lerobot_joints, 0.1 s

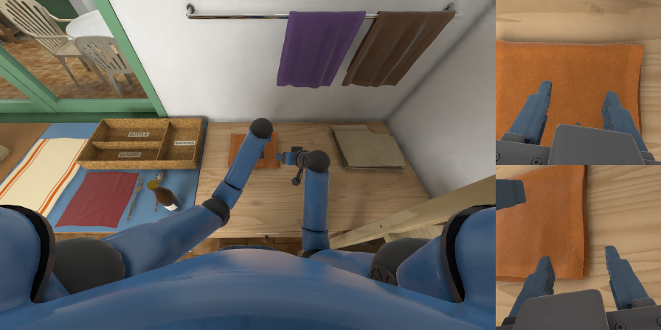R joints 1 0 126 15 -87 0, 531 -166 881, 61 25 -75, 13 -97 -21, 59. L joints -32 29 90 -16 -89 19, 635 -51 892, 56 -2 -83, -13 -99 -7, 59. Torso joints 590. Base. Head 0 58. Camera 99 0 1501, 53 0 -85, 0 -100 0
{"right_j1.pos": 1.0, "right_j2.pos": -0.1, "right_j3.pos": 126.4, "right_j4.pos": 15.0, "right_j5.pos": -87.4, "right_j6.pos": 0.1, "right_grip.pos": 63, "left_j1.pos": -31.5, "left_j2.pos": 29.1, "left_j3.pos": 90.0, "left_j4.pos": -16.2, "left_j5.pos": -88.7, "left_j6.pos": 18.6, "left_grip.pos": 62, "t1.pos": 589.9, "forward.pos": 0.0, "left.pos": 0.0, "turn_left.pos": 0.0, "pan.pos": 0.0, "tilt.pos": 58.0}

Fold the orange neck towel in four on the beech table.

{"right_j1.pos": 0.4, "right_j2.pos": -0.2, "right_j3.pos": 126.3, "right_j4.pos": 14.2, "right_j5.pos": -86.7, "right_j6.pos": 0.1, "right_grip.pos": 63, "left_j1.pos": -32.1, "left_j2.pos": 30.0, "left_j3.pos": 88.1, "left_j4.pos": -16.5, "left_j5.pos": -88.0, "left_j6.pos": 19.3, "left_grip.pos": 62, "t1.pos": 589.9, "forward.pos": -0.2, "left.pos": 0.0, "turn_left.pos": 0.0, "pan.pos": 0.0, "tilt.pos": 58.0}
